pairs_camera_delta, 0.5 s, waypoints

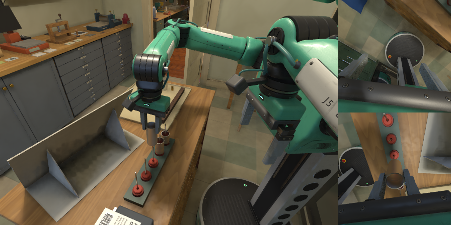R -59 50 603, -3 80 60, -93 -24 27, 36. L 195 56 409, -3 80 60, -7 -60 80, 110. Base. Camera 614, 3 -80 -60

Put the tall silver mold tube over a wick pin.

R: position x=-2 y=+71 z=+52 grip=-10 | L: position x=+0 y=+0 z=+0 rotation rx=-0.1 ry=+0.0 rz=+0.0 | base forward=+0 left=+0 turn_left=+0.0
